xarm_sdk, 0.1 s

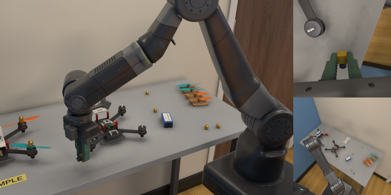R 338 462 53, 0 0 -100, -97 -23 0, 18. Camera -379 734 624, 74 -51 -45, -56 -83 3
arm.set_servo_cartesian([337.9, 462.0, 53.5, -179.8, -0.1, -76.5])
arm.set_gripper_position(137)

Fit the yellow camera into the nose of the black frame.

arm.set_servo_cartesian([353.7, 432.0, 87.9, -179.9, -0.1, -61.6])
arm.set_gripper_position(0)
